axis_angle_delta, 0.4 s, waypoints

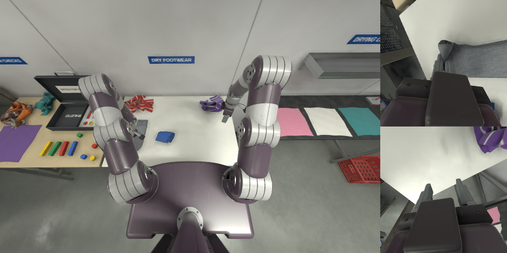R 471 -226 1013, 1 0 -100, 94 -35 1, 60. L 323 402 909, -28 31 -91, 80 -45 -40, 8. Base. Head 0 60. Camera 10 1 1688, 50 0 -87, 0 -100 0

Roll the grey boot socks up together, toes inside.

right position: 0.0 0.0 0.0; rotation: 0.96 0.26 0.01 0.1
left position: 1.1 -0.9 -0.3; rotation: 0.49 0.77 0.40 12.6; gripper: 0.4
